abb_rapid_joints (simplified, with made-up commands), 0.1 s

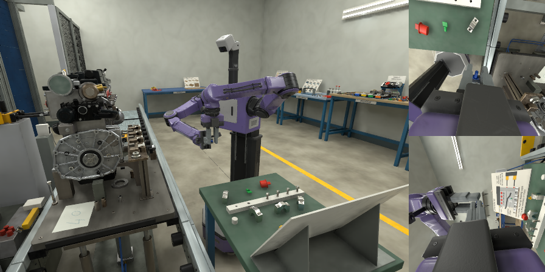R joints 71 14 83 99 -71 41 28, 485 212 257, 49 84 25, 12 22 -97, 3. L joints 138 47 49 101 90 99 -109, 499 243 268, 0 0 -100, 87 -49 0, 22. Torso joints 667. Base. Camera 1169 886 587, -66 -69 -30, -72 70 -2
T_ROB_R: MoveAbsJ [70.7,14.4,83.0,99.1,-70.7,41.1,27.6], v10, fine, tool0;
T_ROB_R: g_MoveTo 2.7;
T_ROB_L: MoveAbsJ [137.7,46.6,48.7,101.0,89.7,98.5,-109.2], v10, fine, tool0;
T_ROB_L: g_MoveTo 22.0;
Set_torso [666.8];
Set_base [0.0,0.0,0.0];

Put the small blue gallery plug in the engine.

T_ROB_R: g_MoveTo 0.0;
T_ROB_L: MoveAbsJ [137.8,46.5,48.7,101.0,89.6,98.6,-109.7], v10, fine, tool0;
